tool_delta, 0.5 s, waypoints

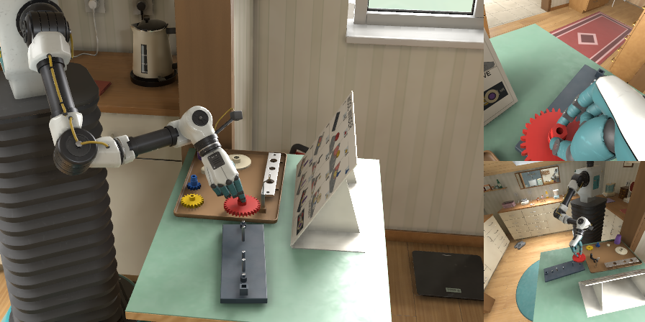R -1 1004 1556, 39 92 8, 25 -3 -97, 5, tips 15 32 124, 16 59 125, 7 45 63, -10 43 56, -22 42 51. Base. Camera 1130, 0 50 87, 100 0 0

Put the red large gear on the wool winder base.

R483550513489499526495t502521493i503481493m500500500r500500500l500500500 B500500500
